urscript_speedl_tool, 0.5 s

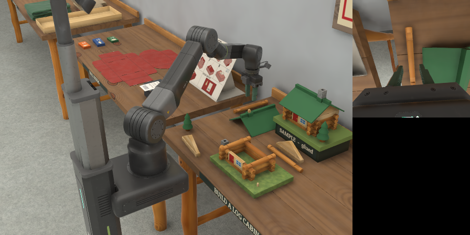R 324 966 1848, 0 100 0, 47 0 -88, 42. Base. Camera 1036, -2 50 87, 100 4 0

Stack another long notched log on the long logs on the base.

speedl(in_tool([0.007, 0.000, 0.055, 0.00, 0.00, 0.03]), a=5)
rq_move(158)
set_base([0.000, 0.000, 0.000])
